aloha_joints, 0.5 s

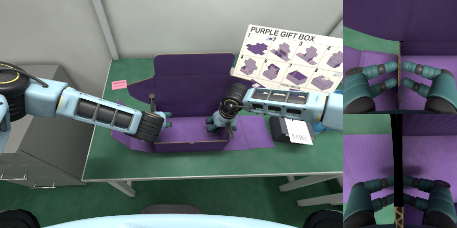R joints 72 45 -105 96 -108 64 145, 448 -197 14, 2 0 -100, -4 100 0, 0, tips 19 -6 108, 19 7 108, -19 4 106, -19 -10 106. L joints 83 25 -119 112 -148 72 21, 463 63 76, 59 2 -81, 3 -100 0, 8, tips 19 12 108, 19 -12 108, -19 -13 109, -19 13 109. Torso joints 754. Base. Head 0 57. Camera 119 1 641, 54 0 -84, 0 -100 0
[1.454, 0.428, -2.085, 1.962, -2.582, 1.256, 0.366, 0.07, 0.019, 0.012, 0.108, 0.019, -0.012, 0.108, -0.019, -0.013, 0.109, -0.019, 0.013, 0.109, 1.264, 0.781, -1.830, 1.673, -1.878, 1.120, 2.526, 0.00, 0.019, -0.006, 0.108, 0.019, 0.007, 0.108, -0.019, 0.004, 0.106, -0.019, -0.010, 0.106, 0.754, 0.000, 0.000, 0.000, 0.002, 0.996]

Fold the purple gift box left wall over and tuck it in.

[1.525, 0.465, -2.036, 2.116, -2.493, 1.365, 0.416, 0.14, 0.019, 0.015, 0.108, 0.019, -0.016, 0.109, -0.019, -0.016, 0.109, -0.019, 0.016, 0.109, 1.251, 0.762, -1.831, 1.633, -1.856, 1.117, 2.499, 0.00, 0.019, -0.003, 0.105, 0.019, 0.001, 0.104, -0.019, 0.001, 0.105, -0.019, -0.006, 0.104, 0.753, 0.000, 0.000, 0.000, 0.002, 0.996]
